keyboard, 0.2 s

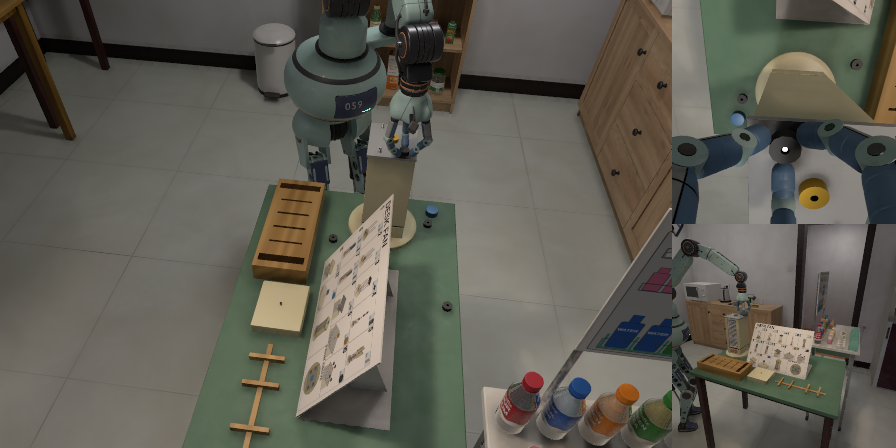R 178 727 956, 0 100 -2, -83 2 56, 24, tips 0 -19 146, 18 9 147, -18 10 146. Base. Camera 1041, 2 72 70, 100 -3 0

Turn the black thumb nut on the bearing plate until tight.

> a1 w1 q22 j1 z12 thumb 0 -4 0 index 2 3 0 middle -2 0 1
